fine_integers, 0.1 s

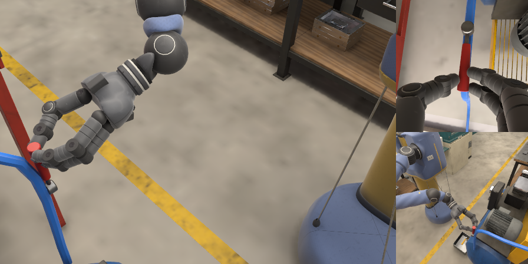R 906 -430 1099, 92 -17 -35, 17 98 -4, 13, tips 0 -16 175, 15 18 177, -15 22 177. Camera 1054 81 1649, -48 -47 -74, -71 71 0
90588,-42961,109904,1396,19243,-1486,1263,0,-1556,17517,1517,1761,17650,-1517,2154,17743

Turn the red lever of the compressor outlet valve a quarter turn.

90852,-43743,110111,1728,19279,-1177,38,0,-982,17304,1517,1172,17469,-1517,1055,17441
